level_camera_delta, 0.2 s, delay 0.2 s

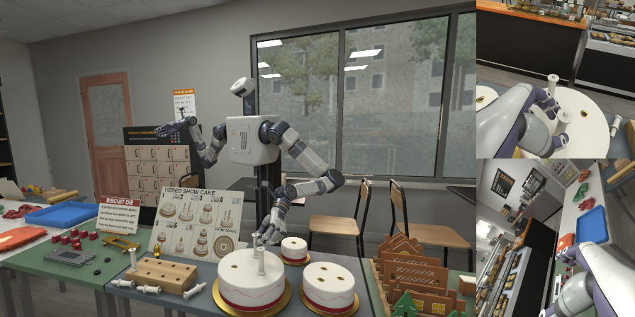R -471 45 1558, -21 12 -97, -93 28 23, 96, tips 15 -12 123, 21 106 124, 4 106 125, -13 107 122, -28 104 102. L 56 435 818, -68 72 -15, -19 3 98, 29, tips 15 -25 124, 23 -69 125, 6 -69 125, -10 -41 65, -21 -39 59. Base. Camera 588, -1 16 99, 100 4 0

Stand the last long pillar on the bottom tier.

R500500500 L512457509491508494507t500503500i500496500m500497500r500500500l500500499
